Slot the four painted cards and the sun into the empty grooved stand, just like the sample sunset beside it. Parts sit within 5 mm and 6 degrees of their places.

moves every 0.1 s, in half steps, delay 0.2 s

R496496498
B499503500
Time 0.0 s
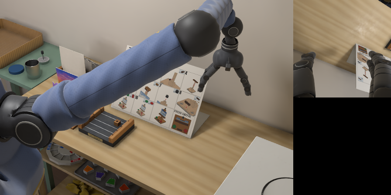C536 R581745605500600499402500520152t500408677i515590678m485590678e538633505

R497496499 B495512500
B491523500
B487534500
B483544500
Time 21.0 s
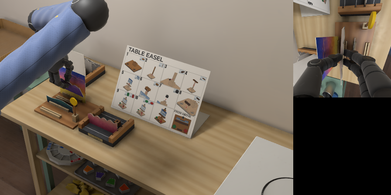C536 R415778661510598519446522419000t500489676i515509678m485509678e461647565

R581492432488500511500e553534419
R581496432488500511500e552540420
R581500432488500511500e542538428
R578504435489500509500e534534435
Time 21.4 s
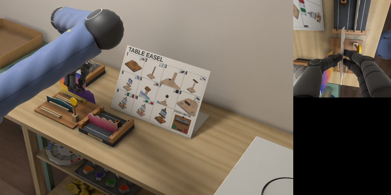C536 R435775645498600508445506417000t500489676i515509678m485509678e476653541

R573508438491498508500e529534442
R565512445491498508500e525532454
R554516453492500507500e518530467
R535520469493500504500e512522484
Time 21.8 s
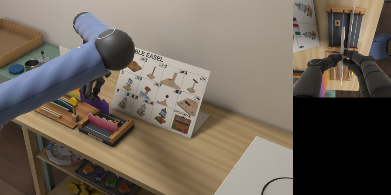C536 R451777631490600501446496416000t500489676i515509678m485509678e483661527

R517520481
R505510493
R501502497
hold
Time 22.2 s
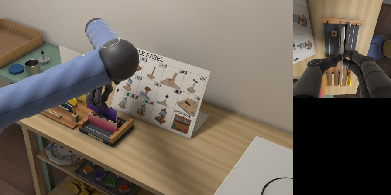C536 R457781627488599499446492416000t500489676i515509678m485509678e485664524

hold
R511496496498500501500
R524498493497498502500
R524506493497498502500
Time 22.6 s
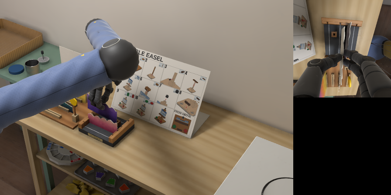C536 R458781626488599498446492416000t500489676i515509678m485509678e485664524

R516514496496500500500
R507514496
R501510497
R498506497
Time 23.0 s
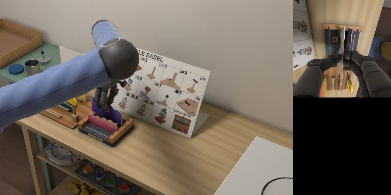C536 R462784626487599495446489416000t500489676i515509678m485509678e485664525

R498504497
R501502497t500505498i500495498m500494497
R501502497499500498500
R497502499497500495500
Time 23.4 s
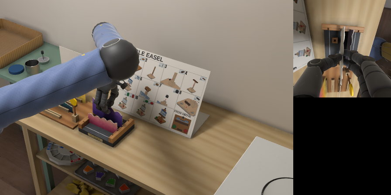C536 R463786625487599495446489416000t500489676i515509678m485509678e485665525

R493502499496500493500
R493504499495500491500
R494504501496500493500
R494504501497500495500
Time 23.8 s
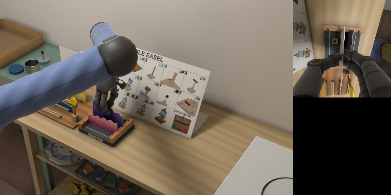C536 R462787626492599492446489417000t500489676i515509678m485509678e483663530

R494504501497500495500
R494506501
R496510500500500500500
R496512497
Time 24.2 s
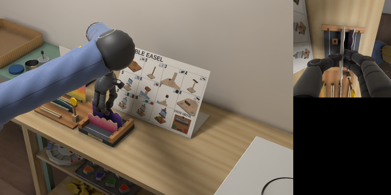C536 R462789626495599490446489417000t500489676i515509678m485509678e482661534

R498510497
R497506499
R497502499
R497500499
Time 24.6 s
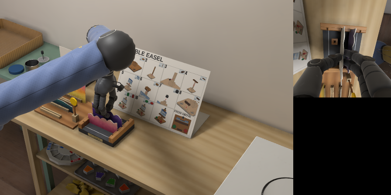C536 R462792626494599490446489417000t500489676i515509678m485509678e482662534

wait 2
Rt500504498i500496498m500496498
Rt500501499i500499499m500499499
Rt500499500i500501500m500501500
Rt500498500i500502500m500502500
Rt500497500i500503500m500503500
Rt500496500i500504500m500504500
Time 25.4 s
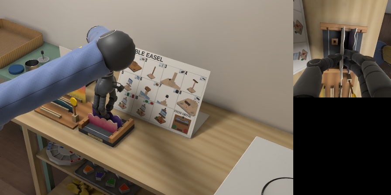C536 R461792626495599490446489417000t500488676i515511678m485511678e482663534

Rt500496500i500505500m500505500
Rt500497501
Rt500498501
hold
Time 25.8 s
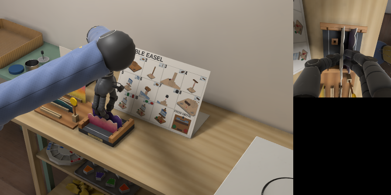C536 R461792626494599490446489417010t500483676i515516678m485516678e482663534

Rt500499500
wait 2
R497478499t500499500i500501500m500501500e503504494
R497458499
R495440498i500501500e491474492
R488432502e478448498
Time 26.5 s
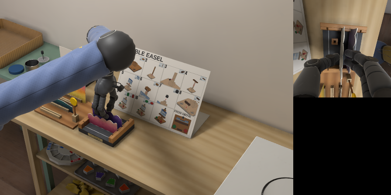C536 R461791626494599491446489417012t500481676i515516678m485517678e482663534

R461436520502500499500e471446518
R432448538503500498500
R415468548503500498500
R408482549503500498500
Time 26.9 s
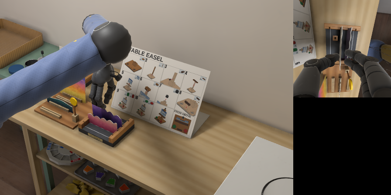C536 R456777629495600492446491417014t500481676i515517678m485517678e477651535

R407490550503500498500
R405492551506500499500e479504560
R405498551506500499500e482514561
R408502549506500499500e473506566
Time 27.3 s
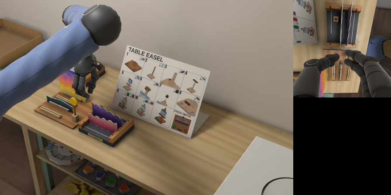C536 R436774641498600494446494416014t500481676i515517678m485517678e469646549

R412510547e468502569
R417520544504500500500e468506566
R429534538504500500500e474516560
R443546530504500500500e480526555
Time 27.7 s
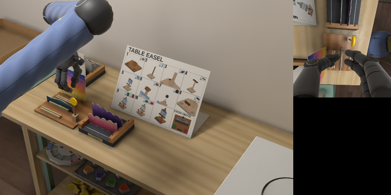C536 R417776652499600497446497416014t500481676i515517678m485517678e462646564

R462556522504500500500e489530545
R476558514e496536537
R487546505
R494534501
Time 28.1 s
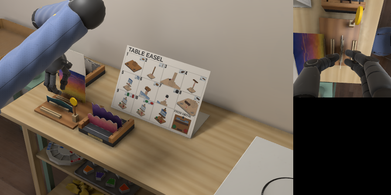C536 R406787658500600499446499416014t500481676i515517678m485517678e457651575

R497514499
hold
hold
hold
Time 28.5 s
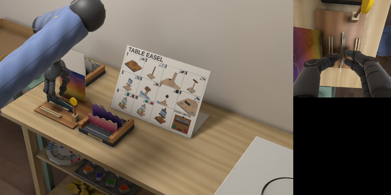C536 R405794659500600500446500416014t500481676i515517678m485517678e457653577

R497510499500502500500
R498522501
R498528501
R497528499502500499500
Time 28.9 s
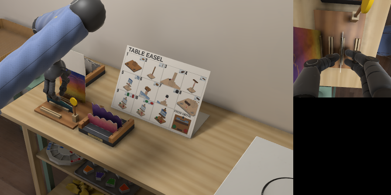C536 R405796659500600500445499417014t500481676i515517678m485517678e457655579

R498526497
R498518497
R497508499
R497500499
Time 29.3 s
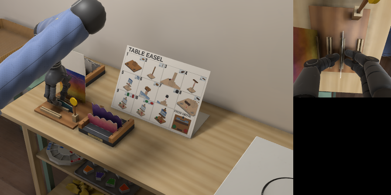C536 R405802659500600500445500417014t500481676i515517678m485517678e457658581

hold
Rt500504500i500496500m500497500
Rm500496500
Rt500505500i500496500m500496500
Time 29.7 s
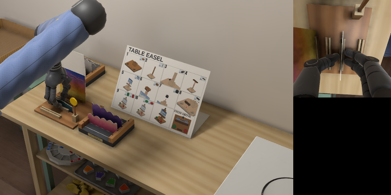C536 R405803659500600500445500417012t500482676i515517678m485517678e457658581

Rt500505500i500495500m500496500
Rt500504500m500496500
Rt500505500i500495500m500496500
Rt500504500i500495500m500496500
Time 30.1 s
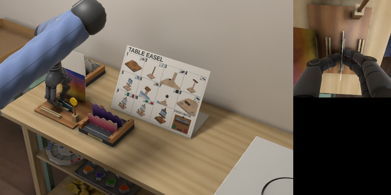C536 R405803659500600500445500417001t500488676i515511678m485512678e457658581

Rt500501500i500499500m500499500
Rt500503498i500497498m500498499
Rt500507496i500495497m500496497
Rt500508496m500495497
R497494499i500494498m500495498
R497482499
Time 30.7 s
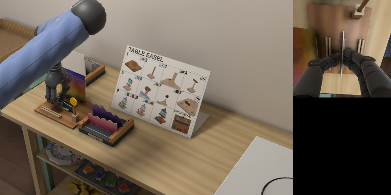C536 R405803659500600500445500417000t500489676i515510678m485510677e457658581

R497466499e504492491
R499442498e503484485
R498424497
R500406496
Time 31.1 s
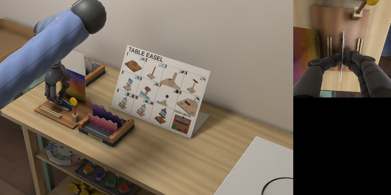C536 R405796659500600500445500417000t500490676i515509678m485510678e458655578

R504394491
R514394480498500501500e508460449
R527402466e520470438
R544420452497500504500
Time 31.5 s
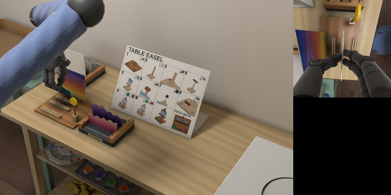C536 R407775657500600501445500417000t500490676i515509678m485510678e458644568

R557438438
R567460428497500504500
R571478423498500505500
R573492422498498505500e555538407
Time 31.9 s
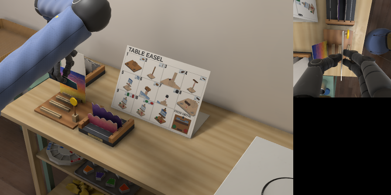C536 R419761644497600500445498417000t500490676i515509678m485510678e467641548

R573500422497498504500e551544411
R570510424497500504500e545548417
R567518428497500504500e539548423
R559534434497500502500e523524434
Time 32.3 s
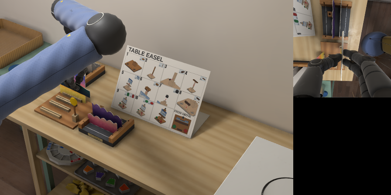C536 R435761628492600500445496416000t500490676i515509678m485510678e478650527

R551548444497500502500e506498450
R538560458e509508467
R526568469498500501500e518532483
R516572480e519542496
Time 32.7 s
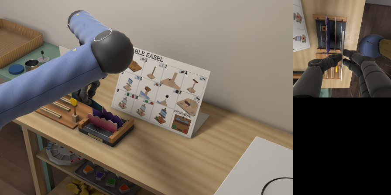C536 R447771616489599498446493416000t500490676i515509678m485510678e482654515

R511566487
R503550494
R498532497
R496516497
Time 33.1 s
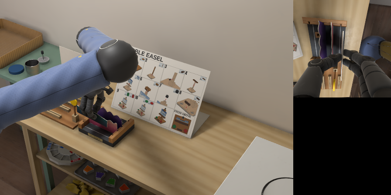C536 R450786613489599498446492416000t500490676i515509678m485510678e485660515

hold
hold
hold
R510496494505502497500
R523498487509504495500
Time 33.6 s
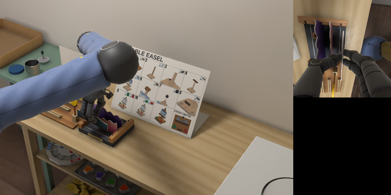C536 R450788613489599498446492416000t500490676i515509678m485510678e485661516

R523506487509504495500
R515514489
R506514494
R499512498501500497500
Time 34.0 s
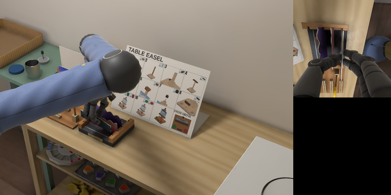C536 R454789611491600503444498417000t500490676i515509678m485510678e488666509

R497508499
R498504497
R503502496
R503502496499500498500
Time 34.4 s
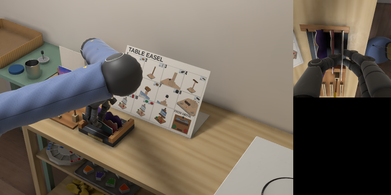C536 R455792611493600503444499417000t500490676i515509678m485510678e488667509

R499502498497500495500
R497502499495500491500
R496504500495500491500
R495504498496500493500
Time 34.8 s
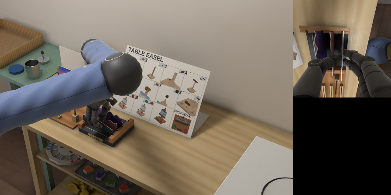C536 R456793611495600502444499417000t500490676i515509678m485510678e487665512

R495502498497500495500
R496500500499500494500
R495502498507500492500
R495502496516500488500
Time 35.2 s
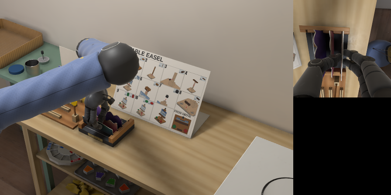C536 R455795611500600499444499417000t500490676i515509678m485510678e485661518

R494504494523500484500i500493497
R494508494527500483500
R495510496529500482500e522560446
R495510498527500483500e521562451
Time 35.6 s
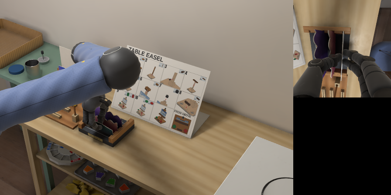C536 R455796610509599512444515418000t500490676i515509678m485510678e488667509

R494512497522500485500e516556463
R495510498515500489500
R497504499508500493500
hold
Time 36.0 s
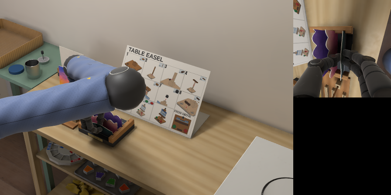C536 R454799610520594529447535423000t500488677i515509678m485510677e491676502

R497498499502500499500
hold
Rt500506498i500496498m500497499
Rt500502499i500498499m500499499
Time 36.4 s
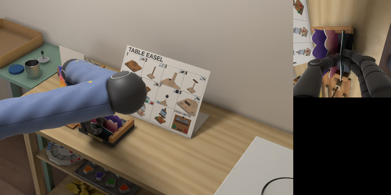C536 R454799610522592531448538424000t500488677i515509678m485510677e491677501

Rt500499500i500501500m500501500
Rt500498500i500502500m500502500
Rt500497499i500503500m500503500
Rt500496499i500504500m500505500
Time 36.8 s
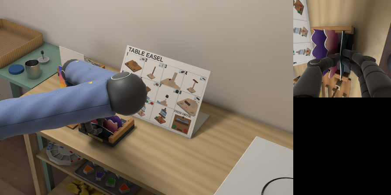C536 R454800610522592531448538424002t500486677i515511678m485511677e491677501

Ri500505500
Rt500497500
hold
hold
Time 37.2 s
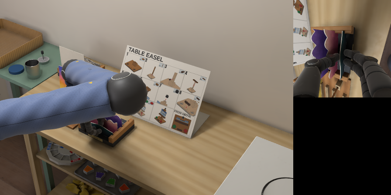C536 R454800610522592531448538424011t500482676i515515678m485516677e491677501

Ri500501500
Rm500501500
hold
R497494499t500497500i500504500m500504500
R497480499
R497462499
R497442499
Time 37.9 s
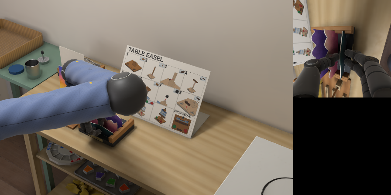C536 R454799610522592531448538424016t500480676i515518678m485518677e491677500

R495426503498500501500
R483414514495500503500
R469414527490500506500
R452432541485500511500
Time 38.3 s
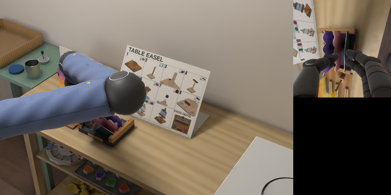C536 R454786611521593531448537423019t500478676i515521678m485520677e489669499

R442456551480498514500
R435476560477498515500e456430610
R429488565478498517500
R432494559479498516500
